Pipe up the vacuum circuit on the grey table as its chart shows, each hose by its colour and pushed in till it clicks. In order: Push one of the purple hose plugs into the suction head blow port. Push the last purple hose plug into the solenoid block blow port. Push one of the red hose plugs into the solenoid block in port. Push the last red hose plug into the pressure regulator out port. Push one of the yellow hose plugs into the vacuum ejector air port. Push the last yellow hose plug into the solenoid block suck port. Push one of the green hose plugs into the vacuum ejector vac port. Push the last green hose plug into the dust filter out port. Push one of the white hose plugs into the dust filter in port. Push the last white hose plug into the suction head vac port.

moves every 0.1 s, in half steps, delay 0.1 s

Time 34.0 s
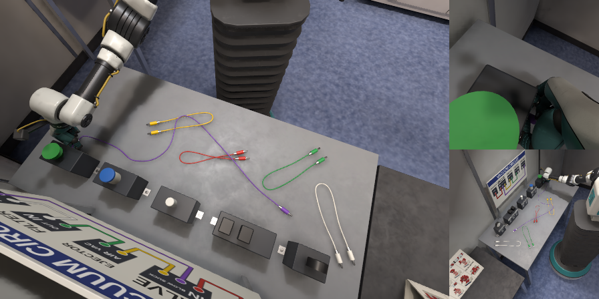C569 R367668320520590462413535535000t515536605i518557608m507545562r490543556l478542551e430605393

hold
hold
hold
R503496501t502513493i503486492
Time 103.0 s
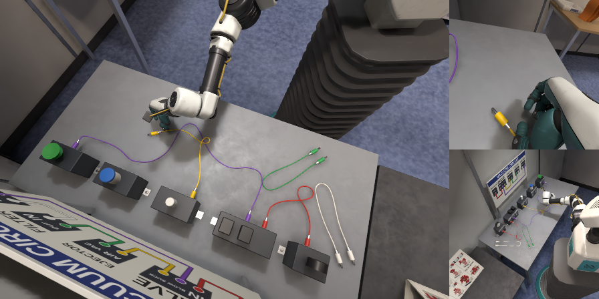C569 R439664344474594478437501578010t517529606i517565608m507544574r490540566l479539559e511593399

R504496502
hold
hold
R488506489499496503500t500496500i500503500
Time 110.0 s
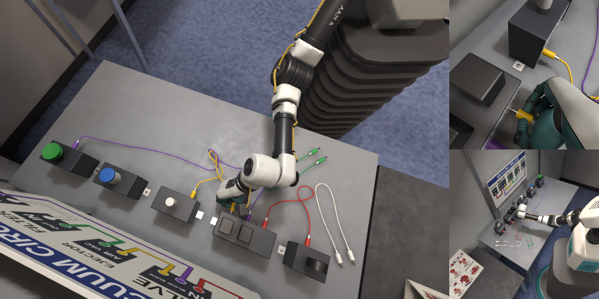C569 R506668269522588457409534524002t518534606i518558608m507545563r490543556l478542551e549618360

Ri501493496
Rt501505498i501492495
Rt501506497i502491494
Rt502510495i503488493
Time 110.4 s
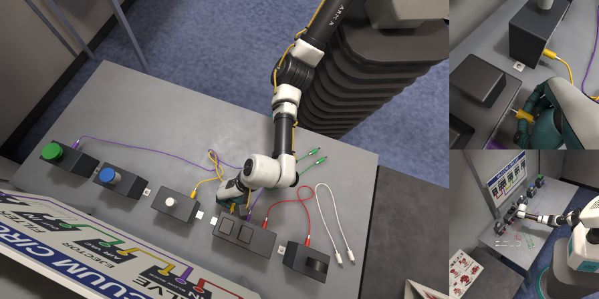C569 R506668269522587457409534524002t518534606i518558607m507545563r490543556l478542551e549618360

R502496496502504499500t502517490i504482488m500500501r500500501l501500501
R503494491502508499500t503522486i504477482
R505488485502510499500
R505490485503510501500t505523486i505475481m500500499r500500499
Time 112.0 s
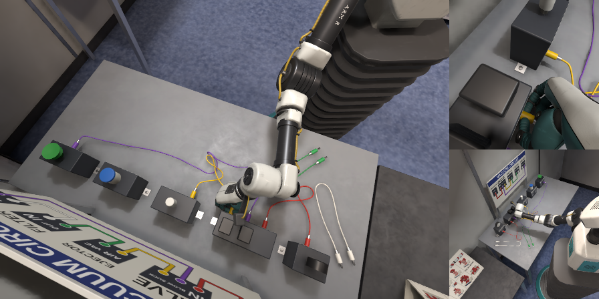C569 R505668266519588457411534531000t516536605i518558608m507545562r490543556l478542551e552615352

hold
hold
hold
R504496502t502513493i503486492
R502496499t499500500i500499500
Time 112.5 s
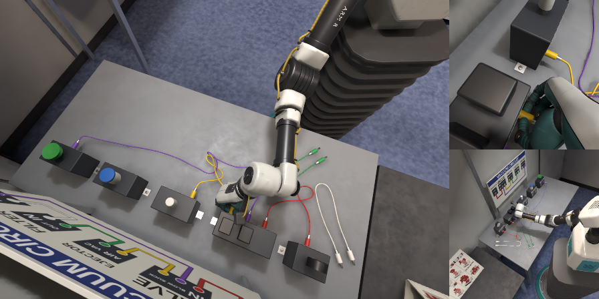C569 R505668266519588457411534531000t517536605i518557608m507545562r490543556l478542551e551616354

R502496499t500498500i500502500
Rt500496501i499504500
Rt500493501i499507499m500499503r500499502l500499501
R502494503t500492502i499507499m500499507r500497503l501498505
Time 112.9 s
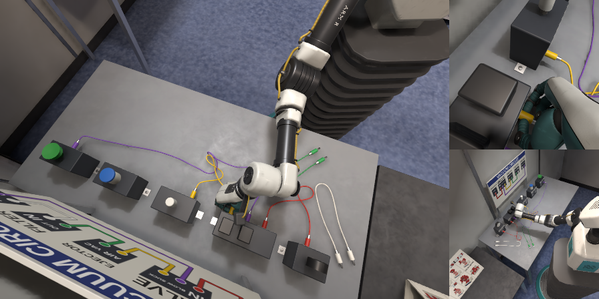C569 R505668266519588457411534531004t517533606i518560608m507545562r490543556l478542551e551615353

R501480513t501497500i500504499m500499509r500498506l500499504
R505464526i500501500r500499504l501498504
R520448539499492503500t500502499i500499500m500500505l500499504
R544444550500478504500t500501500r500500502l501499504
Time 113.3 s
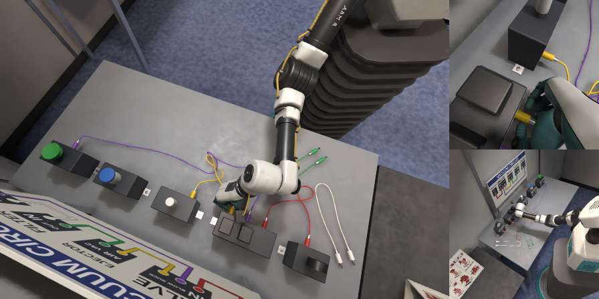C569 R505665268519588457411534531012t518528607i518566607m507543571r490540561l478540555e550616356

R563460554502458506500i500499500r500500502
R574480552502440506500r500500502
R578494552500430504500r500500502l500500501
R580496551499426503500r500500502
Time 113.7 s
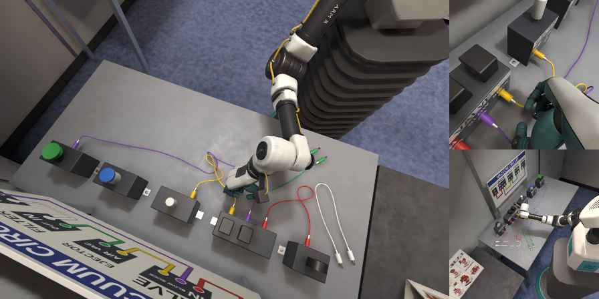C569 R516658277525589463405531509011t517529607i517565608m507543574r490540563l479539559e546622371

R580496551500426500500r500500502
R583498551500426500500
R582496554500426500500
R585498555499424498500
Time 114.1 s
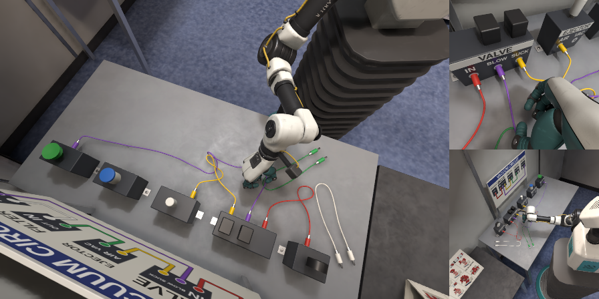C569 R531658288538590479411529464011t517529607i517565608m507543574r490540566l478539559e541623388

R585496555499424498500
R584498553500426500500
R585498555497428502500
R586502556492428503500
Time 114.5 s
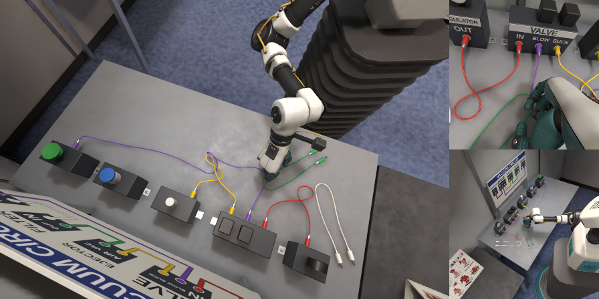C569 R547658300544590499439529426011t517529607i517565608m507543574r490540566l478539560e536621399

R586508556484430505500
R582514554475432506500
R575520550470440505500
R563522543469450503500
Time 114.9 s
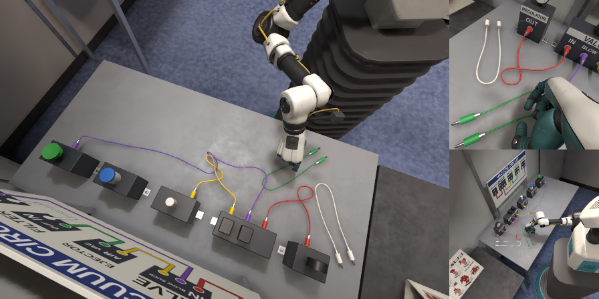C569 R563660312537592510479519404011t517529607i517565608m507543574r490540566l478539560e539621410

R549520533475462502500
R535514521481474500500
R520506509490486499500
hold
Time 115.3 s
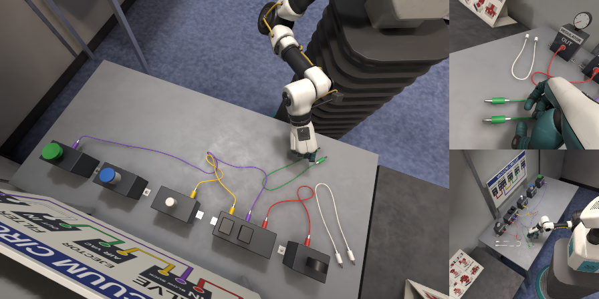C569 R572664319534594504507502400011t517529607i517565608m507543574r490540566l478539560e544622420

hold
R501498497500500500500
R502498499
hold
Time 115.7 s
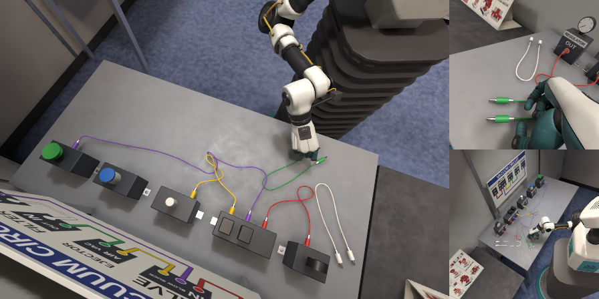C569 R573664319534594503509500400011t517529607i517565608m507543574r490540566l478539560e544621421

R505498497500494500500t499496500i499504500
R508500495500486500500
R512500490500476500500
R517502486500468500500t500499500i500501500
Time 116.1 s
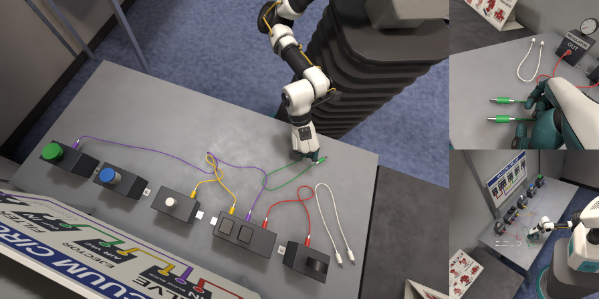C569 R573664319534594504513500401015t517526606i517568608m507544574r490540566l478539560e543621420

R520502483500464500500
R522502483500462500500
R521500484501462502500
R521500484500460500500
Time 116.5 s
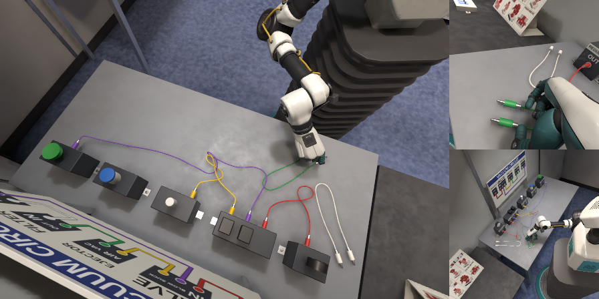C569 R577665317532594512535500406016t517525606i517569608m507544574r490540566l478539560e542623412

R521500484500460500500
R521500484500460500500
R522500486500460500500
R524500485500460500500
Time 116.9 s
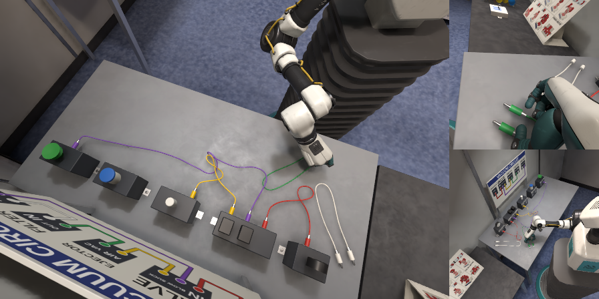C569 R580665314528594520559500419016t517525606i517569608m507544574r490540566l478539560e546626402

R524502485500460500500
R522500486501460502500
R520510487501464502500
R516528488500470500500
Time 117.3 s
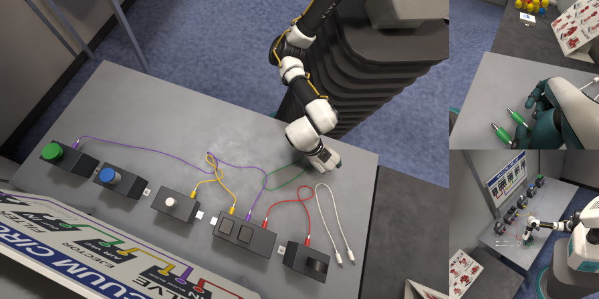C569 R584666312521594527578500438016t517525606i517569608m507544574r490540566l478539560e553630391

R512542492500478500500
R508542497
R504534500
R501524502
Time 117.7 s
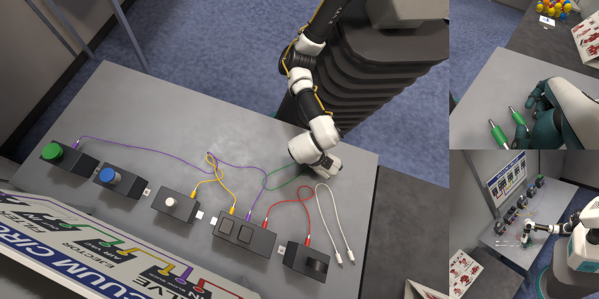C569 R586673310517594530587500451016t517525606i517569608m507544574r490540566l478539560e560631384

R501514502
hold
hold
R503500501
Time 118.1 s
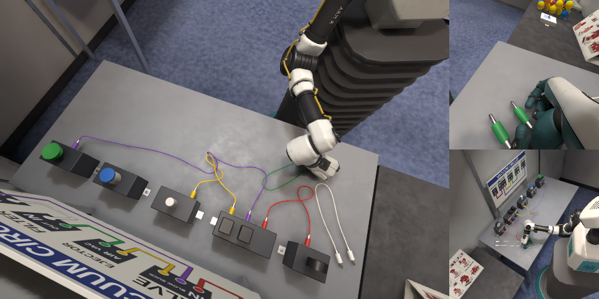C569 R586677310517594530587500451016t517525606i517569608m507544574r490540566l478539560e561632384

Rt500505500i500495500
hold
Ri501495500
Ri500495500
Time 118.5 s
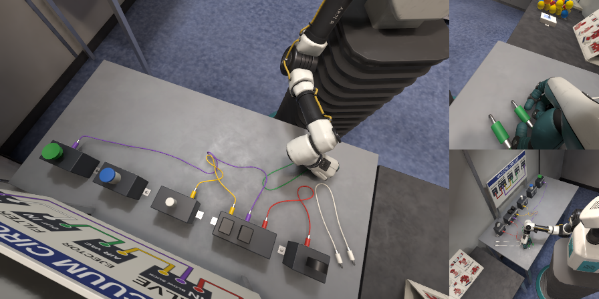C569 R586677310517594530587500451011t517529606i517565608m507544574r490540566l478539560e562632384

Ri501495500
Rt500502500i500495500
Rt500503500i501495500
Rt500501500i500498499
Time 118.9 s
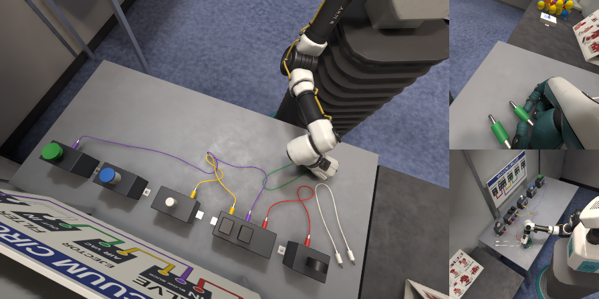C569 R586677310517594529587500451006t517530606i518560608m507544574r490540566l478539560e562632384

Rt501506498i501495497m500500498r500500498l501501498
Rt501510495i502491494m500500497r500500497
Rt501511495i502490494m500500497l501500497
R503488501t501508497i502492497m500500497r500500497l501500497
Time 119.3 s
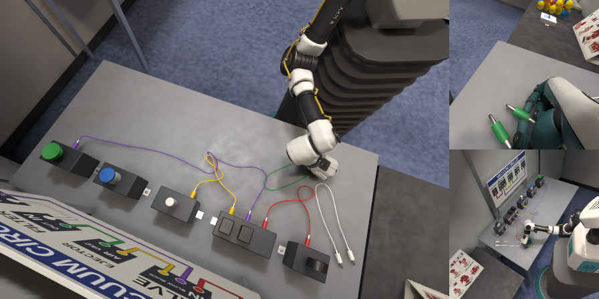C569 R586677310517594530587500451002t518533605i519557606m507544572r490540564l479540558e562632384

R503474501t500504500i500495499m500500497r500500497
R500454500m500500497l500500498
R500436500i500494497m500500497r500500497l500500498
R502408499t501504498m500500497l500500498
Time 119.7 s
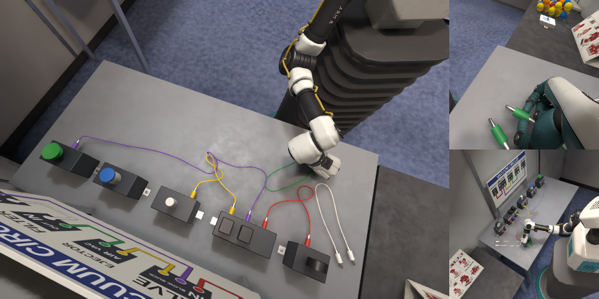C569 R586671310517594529587500451002t517534606i518558608m507544568r490540561l479540555e560631384

R503384501
R503368501t501505497m500500497r500501498l500501498
R503364501t501506497i502492496
R503370501t501507496i502491495m500501498
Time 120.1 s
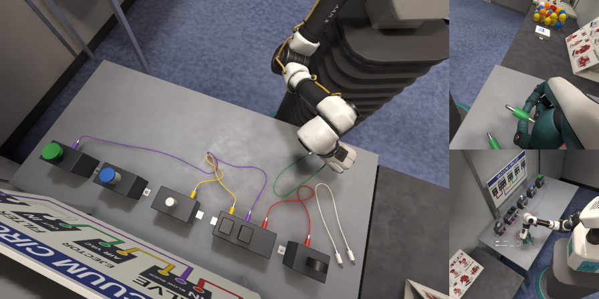C569 R586649310516594529587500451002t517534606i518558608m507544564r490541558l479540552e553628382

R503386501t501508495i502490494r499501499l500501499
R503412501t502510495i502489494
R503438501t502511495i502488493r500501499l500501499
R503466501r500501499
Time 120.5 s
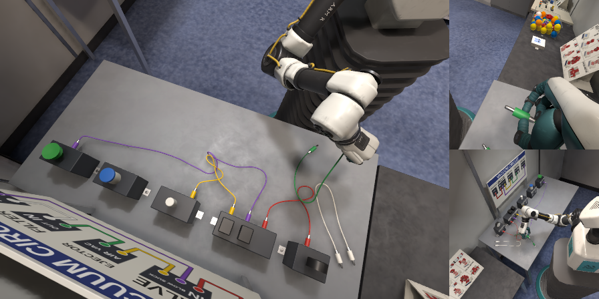C569 R586629310516594529587500451001t518535605i520557608m507545563r490542557l478541551e544622375

Rt501506497i499492495m500501499
Rt501503499i498495497r500501499
Ri499495497
hold
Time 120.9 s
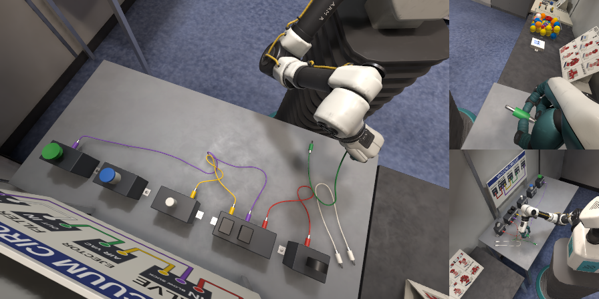C569 R586627310517594530587500451002t518534606i518558608m507546562r490543556l478542551e542620374

hold
hold
R504498500
hold
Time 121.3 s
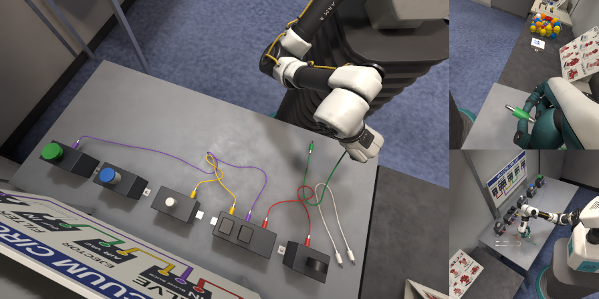C569 R586627310517594530587500451003t518534606i518558608m507546562r490543556l478542551e542620374

hold
hold
hold
hold
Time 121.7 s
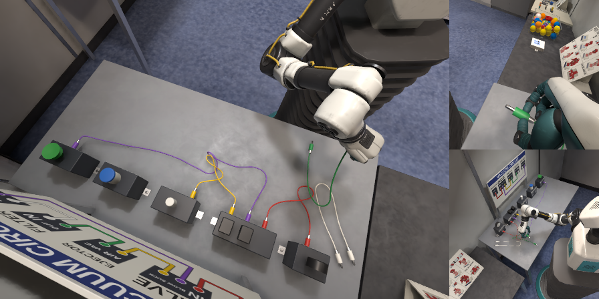C569 R586627310517594530587500451003t518534606i518558608m507546562r490543556l478542551e542621373

B498497502
B495492507
B491485512
B487479517
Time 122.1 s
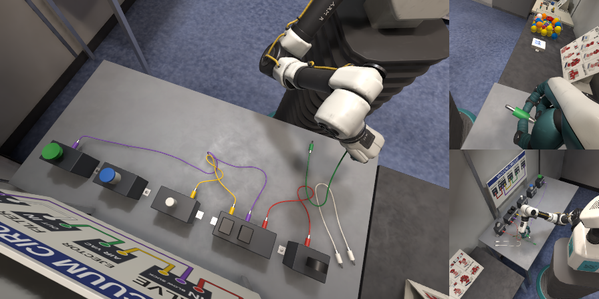C569 R586627310516594530588500452003t518534606i518558608m507546562r490543556l478542551e541620374

B484474521
B481469524
B479466527
B478464529
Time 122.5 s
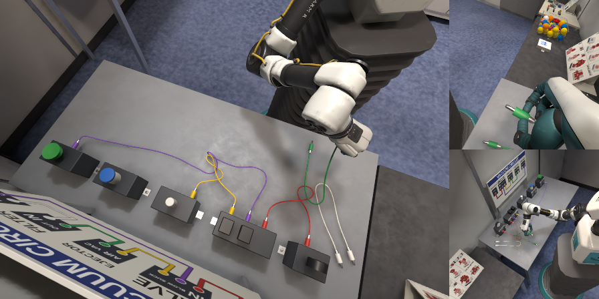C569 R579627315514594531591500458003t518534606i518558608m507546562r490543556l478542551e531620375

B479465529
R504498500 B479465528
B479466527
B482470524
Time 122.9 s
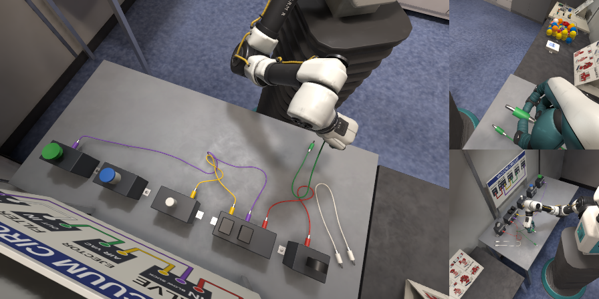C569 R571627319512594532594500466003t518534606i518558608m507546562r490543556l478542551e519621375

B484474521
B487479517
B491485512
B495492506
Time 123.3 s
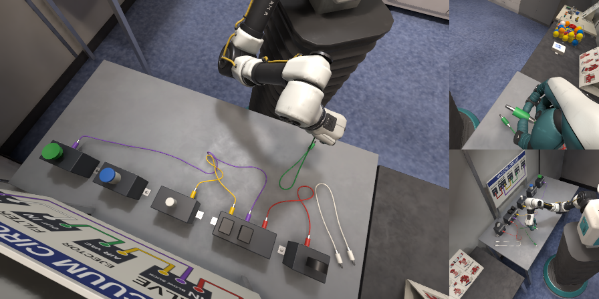C569 R565627322510594532596500471003t518534606i518558608m507546562r490543556l478542551e510621374

hold
hold
hold
hold
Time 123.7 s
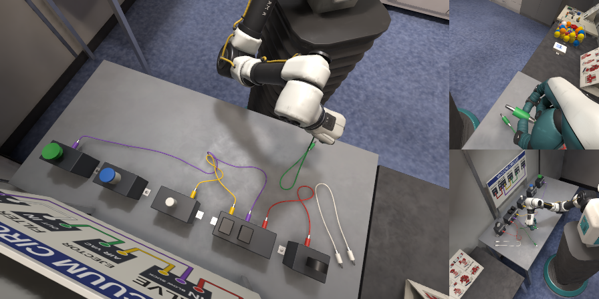C569 R565627322510594532596500472003t518534606i518558608m507546562r490543556l478542551e508621374

hold
hold
hold
hold
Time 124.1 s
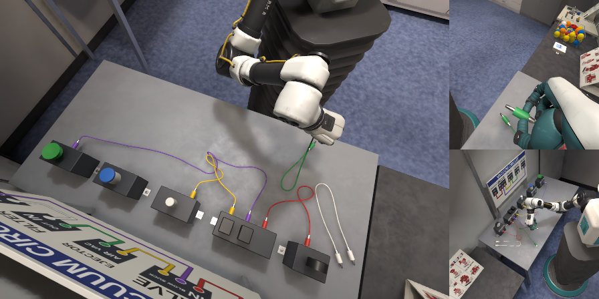C569 R564627322510594533596500472003t518534606i518558608m507546562r490543556l478542551e507620374

hold
hold
hold
hold
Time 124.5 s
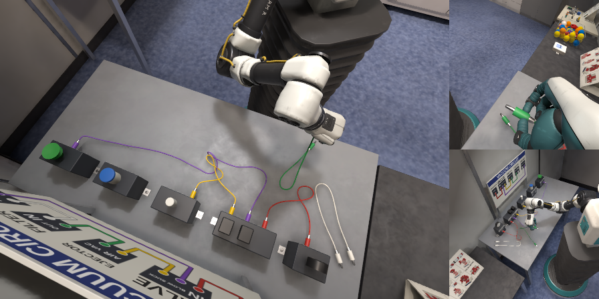C569 R565627322510594533596500472003t518534606i518558608m507546562r490543556l478542551e507621374

hold
hold
R490504495502512506500
R475510490506528511500
R456518484510544517500
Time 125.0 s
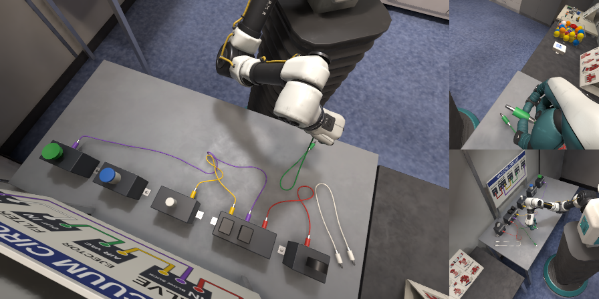C569 R564627322510594533595501470003t518534606i518558608m507546562r490543556l478542551e507620374

R446524479513556519500
R438528475516564520500
R436528476517566517500
R437528478515568514500
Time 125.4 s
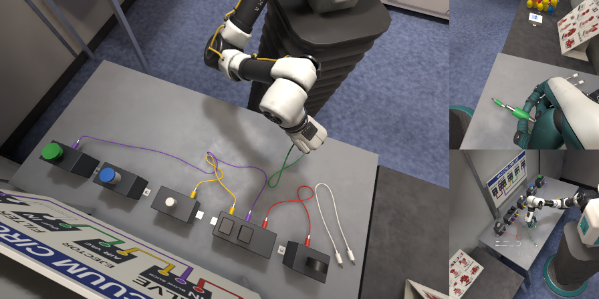C569 R554632318511592537578515440003t518534606i518558608m507546562r490543556l478542551e497616379

R439528477514568510500
R438530475512570504500
R437530473509570501500
R434530470506572500500
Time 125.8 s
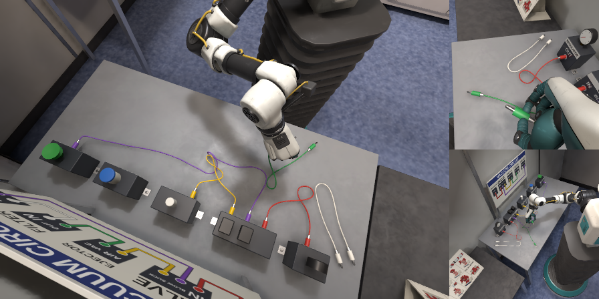C569 R542638313522589539543527414003t518534606i518558608m507546562r490543556l478542551e485609384

R432530469502572499500i501493496
R429530468499570498500i501494497
R427530469499570498500i501493497
R426530471499570496500i501494497
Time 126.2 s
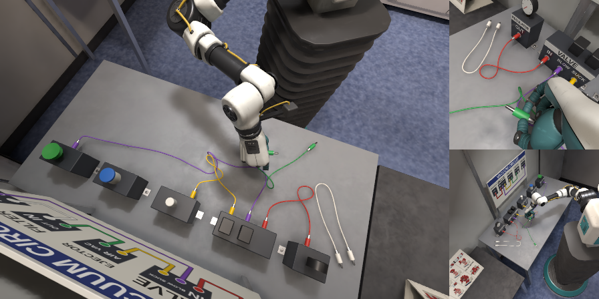C569 R529644306539588527498530404003t518534606i518558608m507546562r490543556l478542551e474597390

R424530472499572496500
R420530473499574498500
R417530476499574498500t501505498i502493496
R416532479497572499500t501506497i502492495
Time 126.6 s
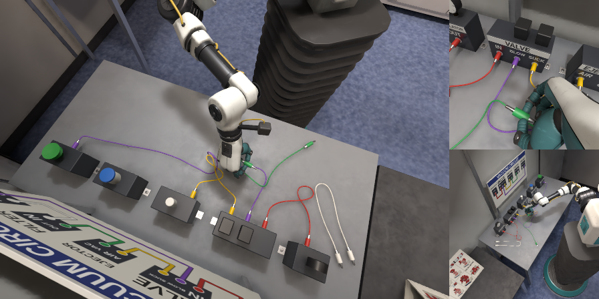C569 R514650300549587505456530415003t518534606i518558608m507546562r490543556l478542551e470592394

R415532482497572499500t501508496i502490494
R414530484497572499500t501509495
R413528489497572499500t501510495i501488493
R413530493497572499500t501511495i502488493
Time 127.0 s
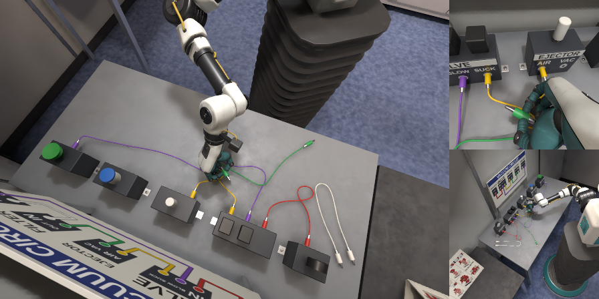C569 R497656295547586480422530445002t518534606i519557608m507546562r490543556l478542551e473597397

R413530495498572501500t502512495i503487493
R416530496497572499500
R419530499497570497500
R427528503499566496500
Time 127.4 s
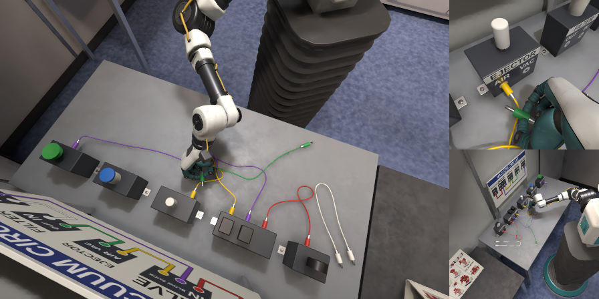C569 R479662292533585459406530487002t518534606i518557608m507546562r490543556l478542551e478604396

R437524503499558496500
R452516502497546497500
R467512503497534499500t501510495i502489493
R484504502t501506497i502492496
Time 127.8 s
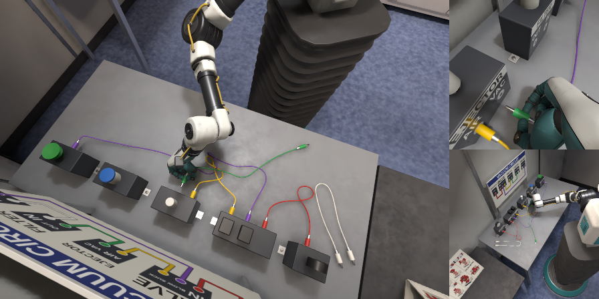C569 R465668292517584448409533523002t518534606i518557608m507546562r490543556l478542551e483609392

R496500501500506500500t501505498i502494497
hold
Ri501493496
hold
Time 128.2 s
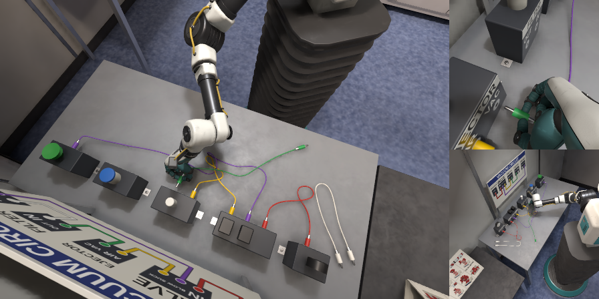C569 R463669292513583446411534530002t518534606i520557608m507546562r490543556l478542551e485610391

hold
R499494498508498497500
R498492494515496495500
R497490491519496493500
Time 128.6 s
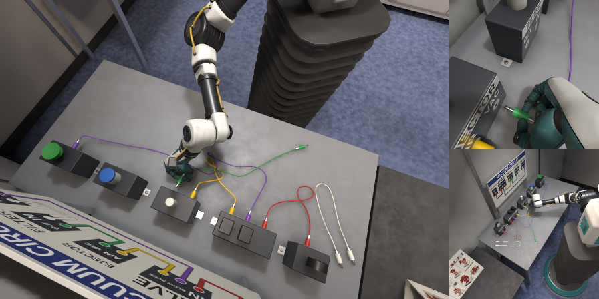C569 R463669292514584448411534531003t518534606i519557608m507546562r490543556l478542551e485610390

R499492490517496494500
R501494491511496496500
R501496491
R500496494
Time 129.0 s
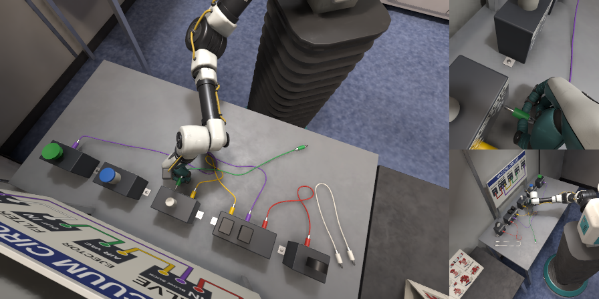C569 R462668291519588457411534532003t518534606i519557608m507546562r490543556l478542551e486610384

R498496494
R498496494
R498496494
R499496492
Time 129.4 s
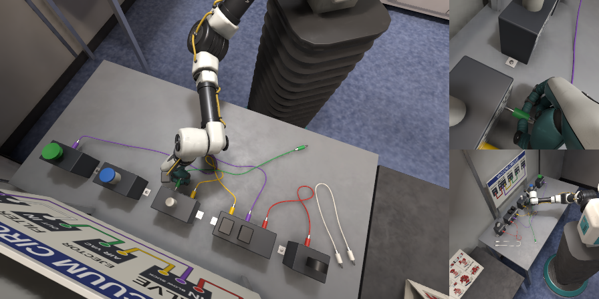C569 R462668289519589458411534531003t518534606i519557608m507546562r490543556l478542551e488610382

R499496492
hold
Ri501492496
Rt502507497i501491495
